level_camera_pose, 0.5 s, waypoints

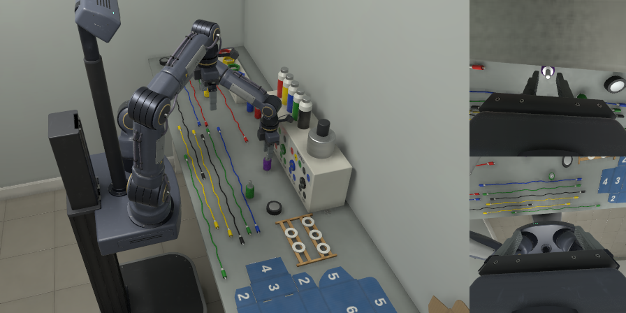R -86 830 1281, 0 100 0, 29 0 -96, 110. L 137 1208 1453, 0 100 0, 28 0 -96, 35. Base. Camera 1301, 0 65 76, 100 0 0
R479708570500600500529500404110 L534802613500600500528500404035 B500500500

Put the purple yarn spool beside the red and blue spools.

R479707570 L534806613500600500528500404035
